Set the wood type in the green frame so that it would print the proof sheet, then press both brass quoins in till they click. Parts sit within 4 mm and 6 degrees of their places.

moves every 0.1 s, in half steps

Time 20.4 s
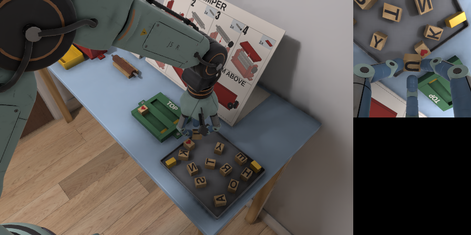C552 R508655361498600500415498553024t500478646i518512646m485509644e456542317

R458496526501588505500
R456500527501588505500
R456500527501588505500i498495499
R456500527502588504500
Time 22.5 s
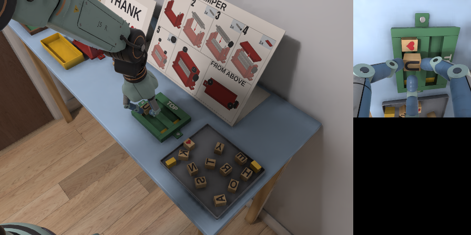C552 R474659381509599510597489521025t500478646i519511646m485509644e439536321

R500522496498500499500
R499516497
R498510499
R498504499499500502500
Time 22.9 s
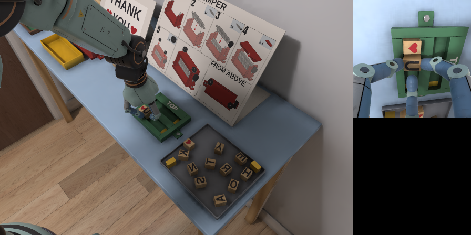C552 R474663381510599509597488521025t500478646i519511646m485509644e440537323

R500506500494500506500
R502510504490500513500
R505510508487500513500
R503510507489500510500
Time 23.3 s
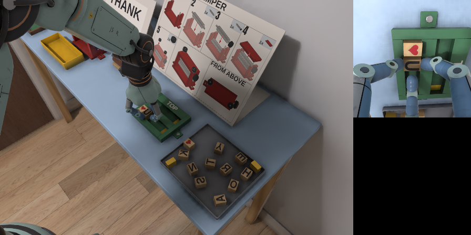C552 R475664381503600503598497521025t500478646i519511646m485509644e443540326

R499506506494500506500
R496500507
R494500506
R498500503
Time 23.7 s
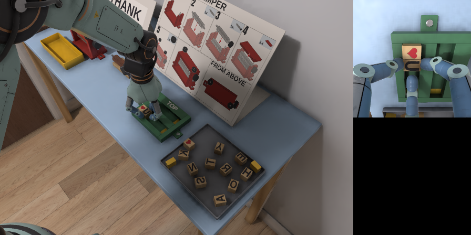C552 R474665382500600500598500522025t500478646i519511646m485509644e444542328

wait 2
Rt500503499i498496499
Rt500501500i499499500
Rt500499500i501501500m499501500
Rt500497500i503502500m497502500
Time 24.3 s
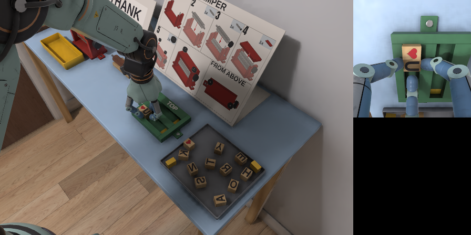C552 R474665382500600500598500522026t500477646i519513647m485509644e444542328

Rt500496500m496502500
Ri503501500
Rt500499500m497501501
Ri502500500m497502502
R500498500t500499500m496502502
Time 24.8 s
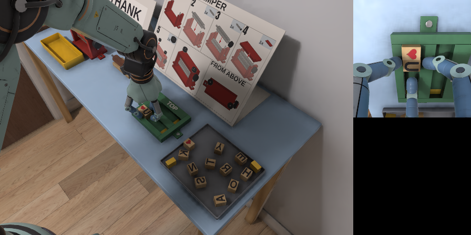C552 R474665382500600500598500522034t500474646i522514647m481511645e444542328

R500484500m497502501
R505470496500498500500
R526462473500494500500m498501501
R552462449500488500500
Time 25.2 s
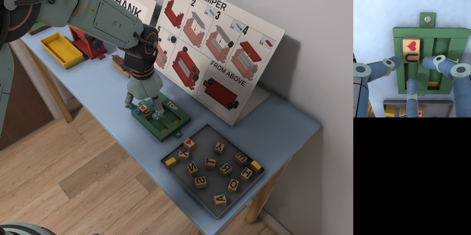C552 R476660380500600500597500524037t500473646i523514647m478513646e443539325

R568476431500486500500
R576492425500486500500
R578500426500486500500
R579502424498486499500
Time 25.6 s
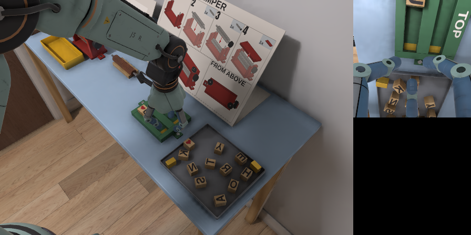C552 R492657365500600501594500534038t500473646i523514647m477513647e447537317

R577500423498486499500
R577500423498484499500
R578500421498484499500
R577500423498486499500
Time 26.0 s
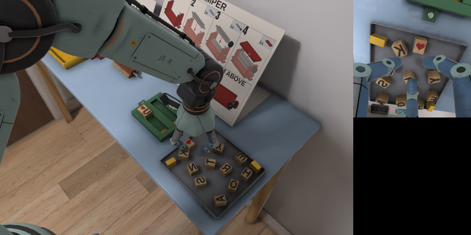C552 R509657348500600501590500545038t500473646i523514647m477513647e454538311

R577500423498486499500
R577502423498486499500
R575502426498486499500
R570502430498486499500
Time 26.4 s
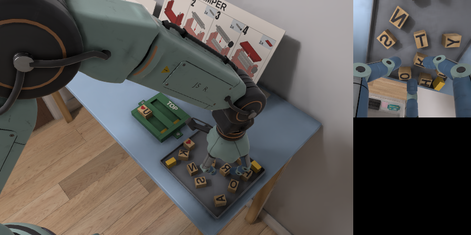C552 R526657331499600500584500554038t500473646i523514647m477513647e462541306

R552506449498490499500
R529508471
R513504487499498497500
hold
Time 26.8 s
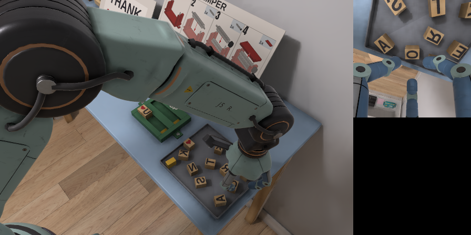C552 R533658323500600500581500558038t500473646i523514647m477513647e467544303

R500500500
R499500502500500500500
R499504502
R498514503
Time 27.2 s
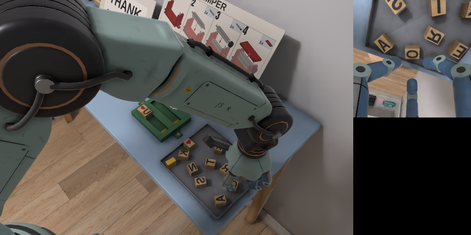C552 R533658323500600500581500558038t500473646i523514647m477513647e467544303

R497524505
R497528505
R499528502
R498524499
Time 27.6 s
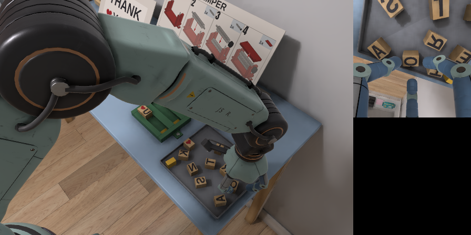C552 R533664324500600500581500558038t500473646i523514647m477513647e469546304

R498518499
R500510500
hold
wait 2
Rt500505500i496497500m505497500
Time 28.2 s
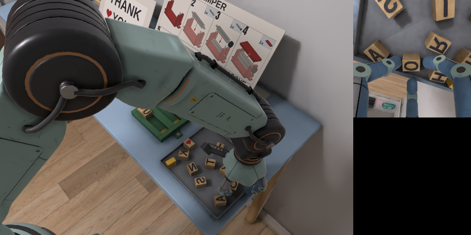C552 R533666324500600500581500558038t500473646i523514647m477513647e470547305

hold
Rt500505500i496497500
Rt500502499i496498498m504498498
Rt500504498i494497497m505497497
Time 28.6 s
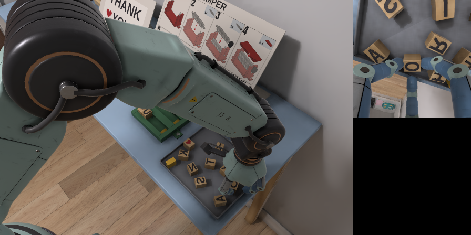C552 R533666324500600500581500558028t500477647i520512647m482511647e470547305

hold
R500492500t500505499i496496499m504498499
R500476500t500504499i497495499
R490460508500504500500
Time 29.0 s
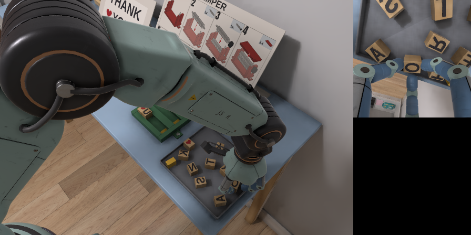C552 R533664324500600500581500558023t500478646i518512646m487508644e469546304

R474448527503508499500i497494498
R453454546503510499500
R437476562504514498500
R427492570505516499500
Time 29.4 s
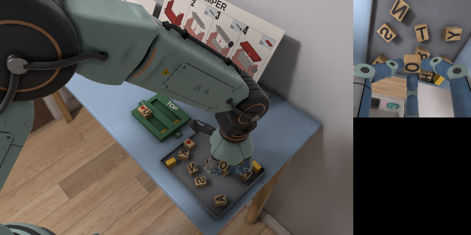C552 R524655333502600502586497551023t500478646i518512646m487508644e460539306

R425498574505514499500
R422500574505514499500
R423500573505514499500
R425500574505516499500
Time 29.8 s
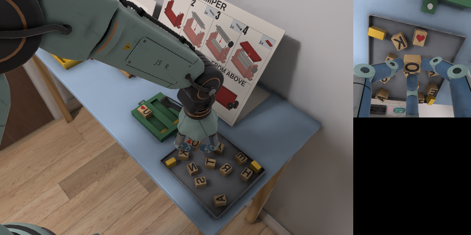C552 R507655349504600505591494541023t500478646i518512646m487508644e451535310

R425500574504516498500
R423500573504514498500
R425500574505514499500
R426502572505514499500
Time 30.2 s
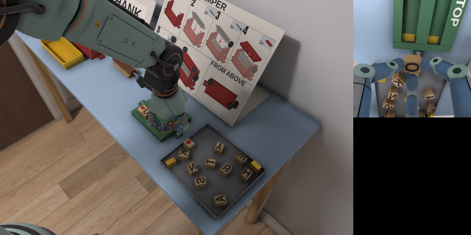C552 R490655365507599507595491531023t500478646i518512646m487508644e444534314

R428504569504514498500
R441510555504512498500
R464518537503508499500
R482516517503504499500
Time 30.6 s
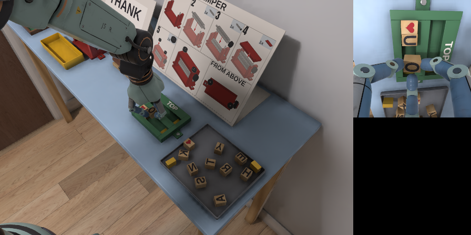C552 R478657377510599508597489522023t500478646i518512646m487508644e440535319

hold
R498502499502500501500
hold
hold
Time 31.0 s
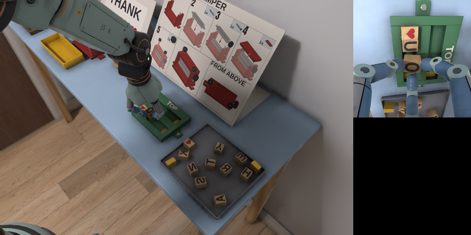C552 R477658378510599509597488521023t500478646i518512646m487508644e440535320

R501510498502498501500
R501520498502494501500i498494498
R500522500
R499516502
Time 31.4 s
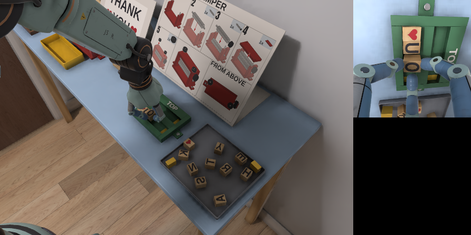C552 R477662378509599510597489524023t500478646i519511646m487508644e441536321

R497508498
R498504496497500501500
R500506500493500508500
R504510505490500513500
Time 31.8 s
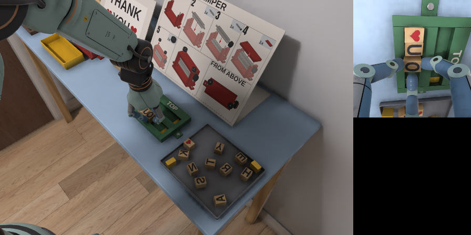C552 R477663378507599508597491524023t500478646i520511646m487508644e442537323

R504512505487500513500
R503510507488500512500
R499504506
R497500505
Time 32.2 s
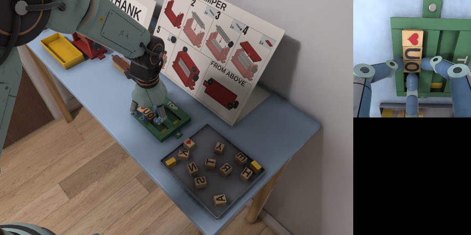C552 R477665379499600501597501524023t500478646i519511646m487508644e445541326

R497500505
R498500503
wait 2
Rt500502499i499497499
Rt500499500i500499500
Rt500498500i502501500m498501500
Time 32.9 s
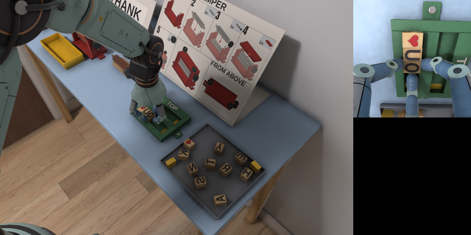C552 R477665379499600501597501524024t500477646i519512646m487508644e445541327

Rt500496500i504502500m496502500
hold
Ri502501500m495503501
Ri501500500m494503501
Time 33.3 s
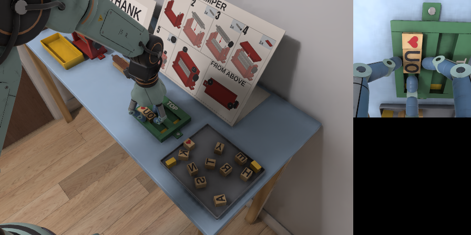C552 R477665379499600501597501524032t500474646i522513646m483510644e445541327

Rm494503501
R500492500500502500500i501500500m496502501
R500478500500506500500
R510466495500526500500m498501501
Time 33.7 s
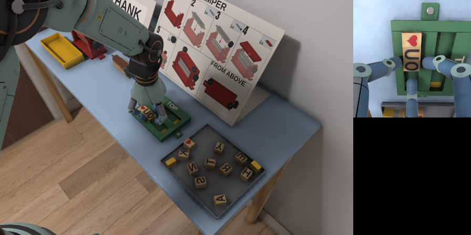C552 R477663379499600501598501522036t500473646i523513646m478513646e444540326

R525464485500558500500m499501501
R541470475500582500500
R551484470499590502500
R557494467499594502500
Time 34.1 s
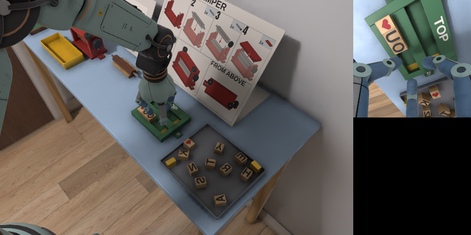C552 R485657375499600501595501468037t500473646i523513646m477513647e445538321

R560498466498596499500
R560500466498596499500
R560502466498594499500
R560500466498594499500
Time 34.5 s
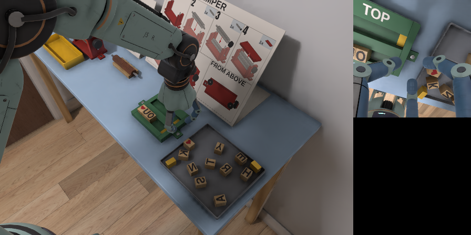C552 R498657367500600501550501414037t500473646i523513646m477514647e451540319

R558500465500596500500
R558500465500596500500
R560500466498596499500
R559500468498592499500
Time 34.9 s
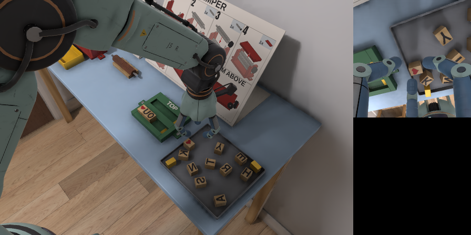C552 R511657360500600500480500402037t500473646i523513646m477514647e456542317

R555504468500590500500
R546506474500576500500
R531506484498552499500
R514506492498528499500
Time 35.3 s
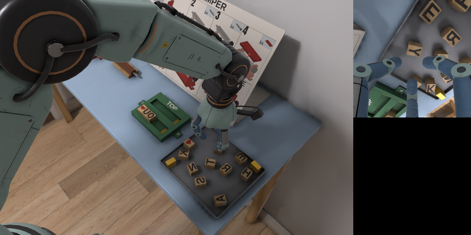C552 R521658354500600500432500427037t500473646i523513646m477514647e462545316

R505502496
hold
hold
R500500500500500500500
R503506499
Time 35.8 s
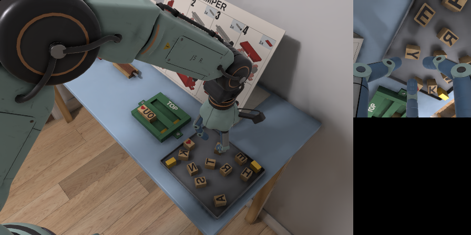C552 R521658354500600500428500430037t500473646i523513646m477514647e462545315

R507520497500502500500
R507528497
R503530499
R500526500
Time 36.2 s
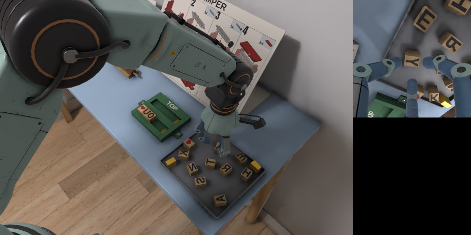C552 R523663353500600500428500431037t500473646i523513646m477514647e464548317

R498522499
R500514500
R501506503
hold
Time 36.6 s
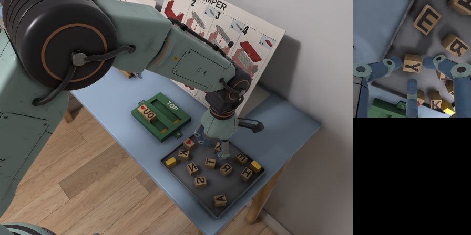C552 R522666354500600500428500431037t500473646i523513646m477514647e466549317

hold
hold
Rt500504500i497498500m504497500
R502500501
Rt500504500i497498500m504497500
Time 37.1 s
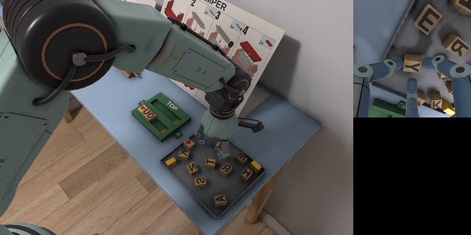C552 R523666354500600500428500431032t500476646i521512646m479512647e466549318

R500500500t500501500i499500500m502499499
Rt500503499i495497498m505498498
Rm505498498
R500492500t500504498m504498498
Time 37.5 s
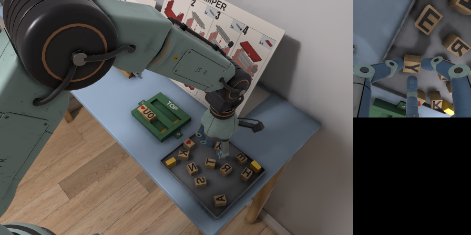C552 R523666354500600500428500431026t500478646i519512646m484509645e466549318

R500476500
R496462502500486500500t500504499i497496499
R487454506497458501500m501499500
R473458514497434501500
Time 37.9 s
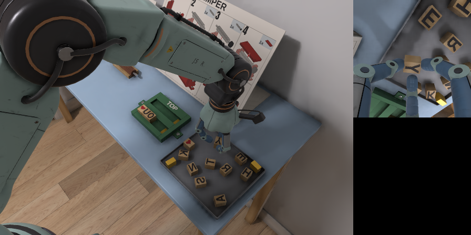C552 R521659354500600499439499421024t500479646i519512646m486508644e462546316

R460474520496420500500
R452488525496414500500
R448496527496414500500
R448498527496412500500
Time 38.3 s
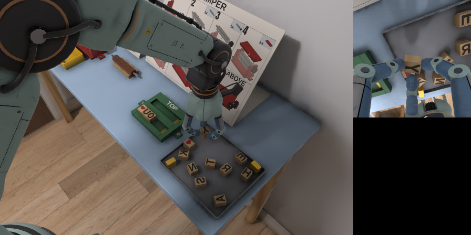C552 R511655359502600497497497400024t500479646i519512646m486508644e456542317

R448500524497412498500
R449500525498412496500
R447500526498412496500
R447498526498412496500
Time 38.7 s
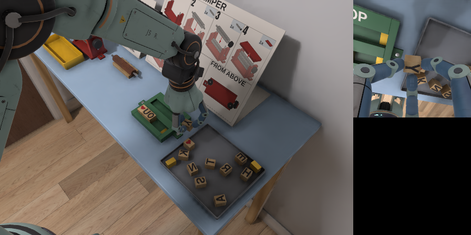C552 R500655365507600497559493420024t500479646i519512646m487508644e449538318

R448500524498410496500
R448500524499412497500i497495498
R448502524501412498500
R450504524502414497500
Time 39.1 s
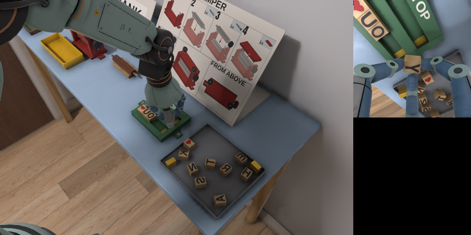C552 R489655370511599502596490474024t500479646i519512646m487508644e443535318

R453508523502416497500
R464512518502430497500
R478514510501452498500
R491512504502474501500
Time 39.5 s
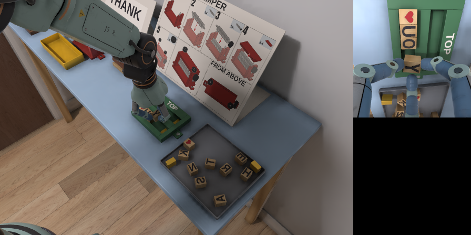C552 R481658374511599508596488525024t500479646i519512646m487508644e441534318

R499506502502490501500
hold
hold
R498510499
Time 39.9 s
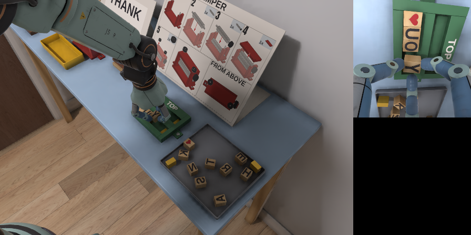C552 R481658375510599510595488529024t500479646i519512646m487508644e441535318

R499520497500498500500
R500522500
R500516500
R498508499499500502500
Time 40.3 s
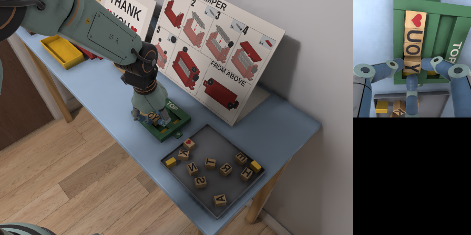C552 R481662374510599510595488530024t500479646i519512646m487508644e442536320

R498504496498500503500
R500506500495500509500
R504510505490500513500
R506512506488500512500
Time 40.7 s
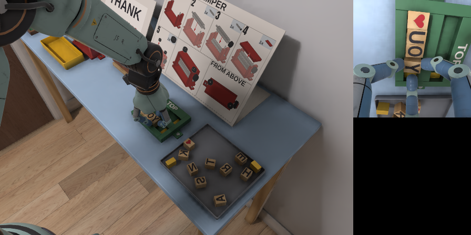C552 R480664374504600505595495531024t500479646i519512646m487508644e445538322

R504510505489500510500
R499504506
R496500507499500502500
hold
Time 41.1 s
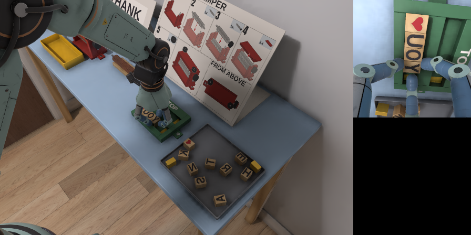C552 R480665375499600500595501531024t500478646i519511646m487508644e446541325

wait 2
Rt500502499i498497499
Rt500501500i499500500
Rt500498500i502501500m498501500
Rt500496500i504502500m496502500
hold
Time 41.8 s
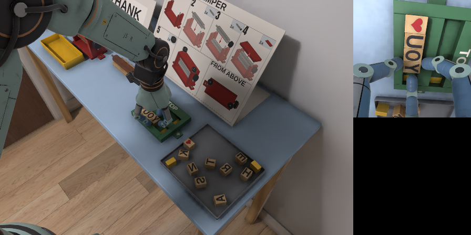C552 R480665376499600501595501531029t500475646i522513646m484509644e446541325

Ri502501500
Rt500499500m495503501
Rt500499500m495503502
R500492500500498500500m495503502
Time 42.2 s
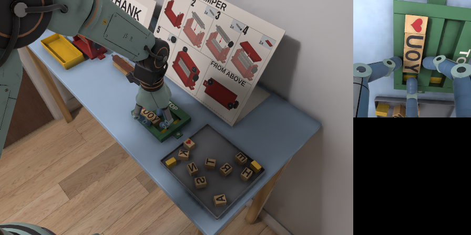C552 R480665376499600501595501531035t500474646i523514646m479512645e446541325

R500478500500496500500
R509468494500476500500
R526464481500444500500
R544468470500422500500
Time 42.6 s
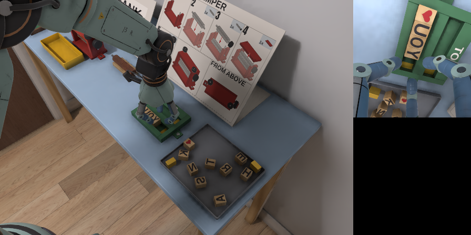C552 R484658373499600501583500556037t500473646i523514646m477513646e445538322

R555482463498412499500
R560494459498408499500
R561500457498408499500
R559502461501410498500
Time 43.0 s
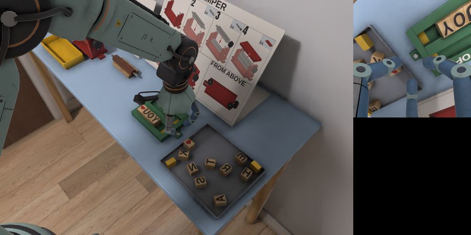C552 R497656364499600500529500596037t500473646i523514646m477513646e449538318

R556504462501414498500
R547504465498426499500
R532506478498450499500
R516506489501472498500
